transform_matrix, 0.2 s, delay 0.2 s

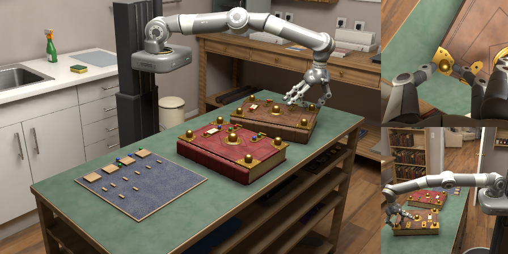R 798 177 961, -3 -2 -100, -84 -55 4, 36, tips 0 -30 175, 30 121 160, 0 29 178, -30 125 157. Base. Camera 1200 -1557 1616, -48 77 -42, 85 52 0
matrix: 0.547 -0.837 -0.030 0.798 -0.837 -0.546 -0.023 0.177 0.003 0.038 -0.999 0.961; gripper: 0.036; thumb: 0.000 -0.030 0.175; index: 0.030 0.121 0.160; middle: 0.000 0.029 0.178; ring: -0.030 0.125 0.157
base: 0.000 0.000 0.000

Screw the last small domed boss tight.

matrix: 0.987 -0.160 -0.003 0.798 -0.160 -0.986 -0.038 0.176 0.004 0.038 -0.999 0.961; index: 0.030 0.124 0.157; middle: 0.000 0.028 0.178
